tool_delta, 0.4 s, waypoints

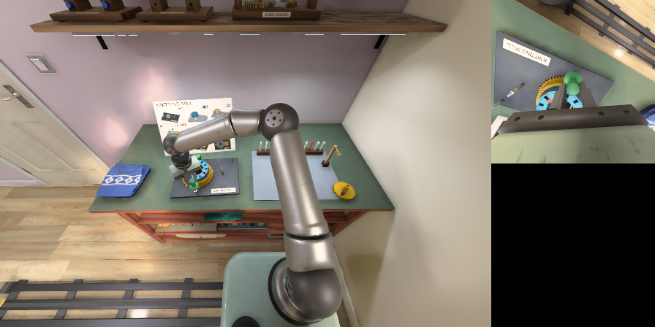R -242 615 414, 1 100 0, -84 1 -54, 26. Base. Head 0 50. Camera 724, 0 77 64, 100 0 0

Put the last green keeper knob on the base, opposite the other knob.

R500502520500499497496
